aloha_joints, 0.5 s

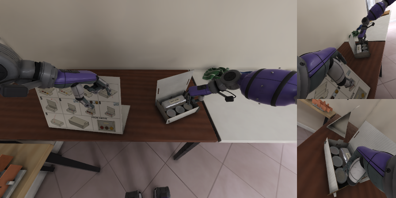R joints 100 67 -101 88 130 -44 -72, 487 -274 873, 3 9 -100, 37 93 9, 0, tips 21 44 80, 17 48 125, 6 43 75, -10 40 67. L joints 101 76 -72 131 93 -52 12, 401 147 1056, -5 -20 -98, -70 71 -10, 38, tips 15 -10 124, 15 -83 125, 6 -43 74, -10 -40 66. Torso joints 450. Base. Head -5 50. Camera 155 -7 1330, 64 -6 -77, -9 -100 0
[1.767, 1.322, -1.256, 2.294, 1.628, -0.913, 0.210, 0.40, 0.015, -0.010, 0.124, 0.015, -0.083, 0.125, 0.006, -0.043, 0.074, -0.010, -0.040, 0.066, 1.751, 1.164, -1.762, 1.533, 2.262, -0.764, -1.262, 0.00, 0.021, 0.044, 0.080, 0.017, 0.048, 0.125, 0.006, 0.043, 0.075, -0.010, 0.040, 0.067, 0.450, 0.000, 0.000, 0.000, -0.088, 0.872]

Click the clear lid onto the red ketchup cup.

[1.767, 1.315, -1.257, 2.289, 1.626, -0.916, 0.212, 0.40, 0.015, -0.010, 0.124, 0.015, -0.084, 0.125, 0.006, -0.043, 0.074, -0.010, -0.040, 0.065, 1.653, 1.118, -1.728, 1.436, 2.310, -0.744, -1.373, 0.00, 0.021, 0.044, 0.081, 0.017, 0.048, 0.125, 0.006, 0.043, 0.075, -0.010, 0.040, 0.067, 0.449, 0.000, 0.000, 0.000, -0.088, 0.872]
